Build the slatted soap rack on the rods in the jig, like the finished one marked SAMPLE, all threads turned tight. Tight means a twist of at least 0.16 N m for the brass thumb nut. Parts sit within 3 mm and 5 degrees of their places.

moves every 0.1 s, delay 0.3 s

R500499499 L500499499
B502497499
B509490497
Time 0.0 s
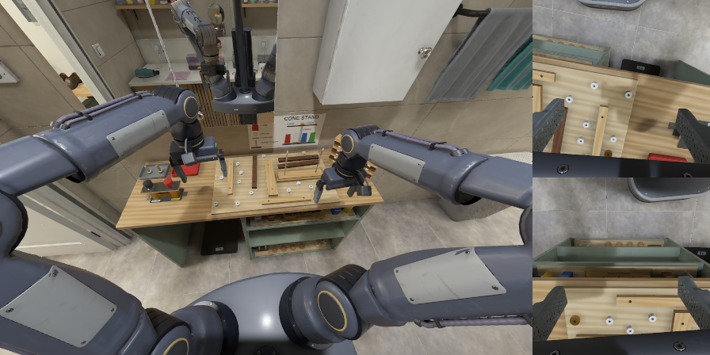C550 R548623332500600500402500479110e568535262 L446603338500600500402500480110e420535265

B518479494
B526468490
B532460488
B538453486
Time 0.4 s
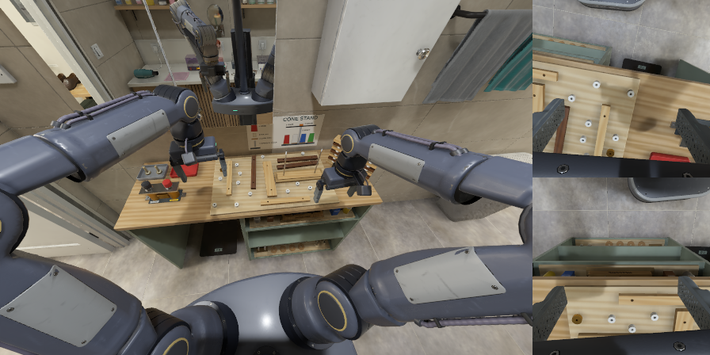C549 R549622333500600500402500479110e569535264 L446603339500600500402500480110e421535267

L501500500 B541451485
B542449484
R500500499 B540451485
B537455486
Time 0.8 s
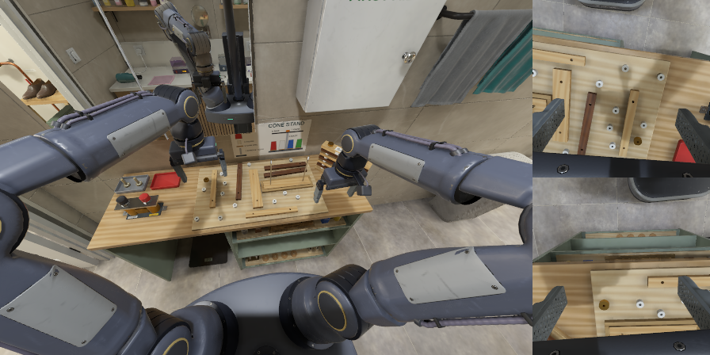C550 R548622333500600500402500479110e566535261 L446603339500600500402500480110e418535262

B533460488
B526469490
B517479494
B509490497
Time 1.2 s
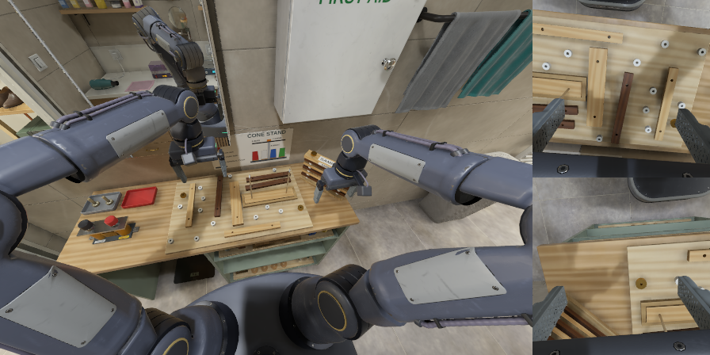C550 R548623332500600500402500479110e568535262 L446603338500600500402500480110e419535265

hold
hold
hold
hold
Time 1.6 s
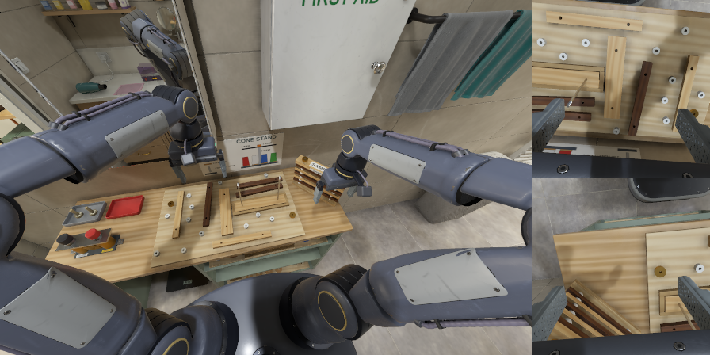C550 R548623332500600500402500479110e568535262 L446603338500600500402500480110e419535264

hold
hold
hold
R496502499 L498502498499499500500
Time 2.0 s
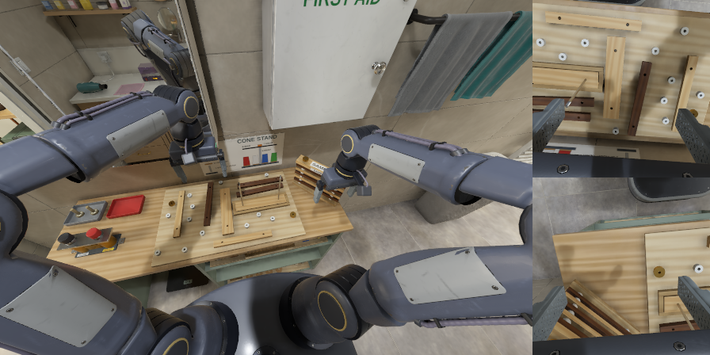C550 R548623332500600500402500479110e568535262 L446603338500600500402500480110e420535265

R492505499500501500500 L496507496498498499500
R483512500497505499500 L490517491495494498500
R476517500495510499500 L484527486492491498500
R473518501493514499500 L479537483490488497500
R476515500493516500460 L477541481489487496460
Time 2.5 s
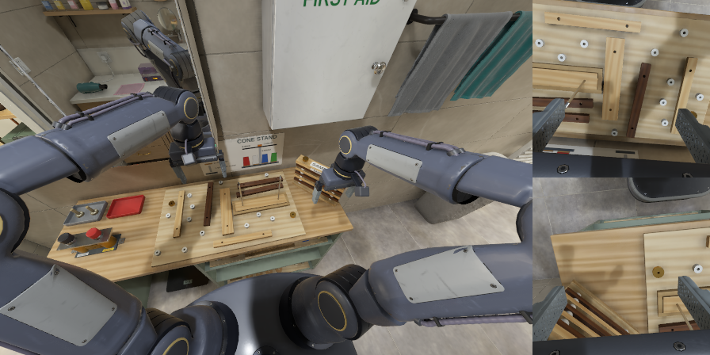C550 R546624332500600499402500481110e567534266 L445605338501600498402500478110e419535266

R479513500492517500460 L477541480489487495460
R479513499492517501460 L477541480489486495460
R479513500492517501500 L476541481489486494500
R479514500492517502500 L476541481489486494500
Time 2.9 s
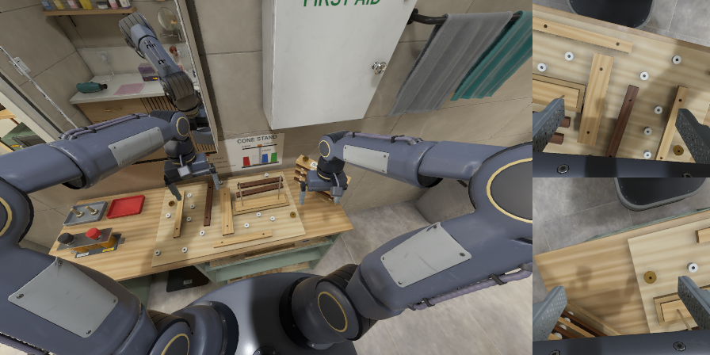C550 R537631333501600490400500498110e563534275 L438619332506599486407500464110e417536268

R479513501492516502460 L476541481490487493460
R480513501492517503460 L476541481490487493460
R480513501493517503462 L475540483490487492465
R480514501493517504500 L474539485490486492500
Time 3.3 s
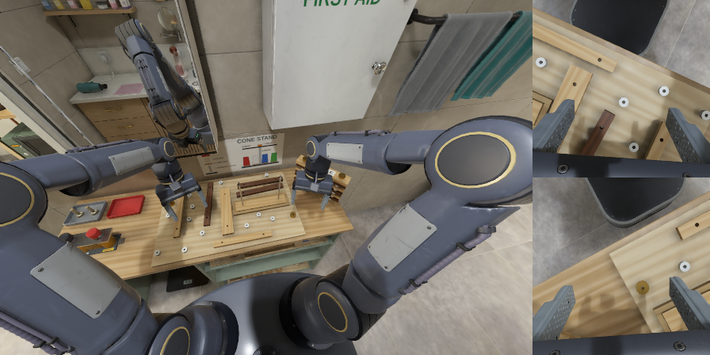C550 R528637333496598479402500522086e557535286 L428636324518594472416500446083e413540273

R480514501493517504500 L471536487491486491500
R480514500493517505500 L470531491491487490500
R480513501493517505500 L470525496492489490500
R480514501493517506500 L470520500492490490500
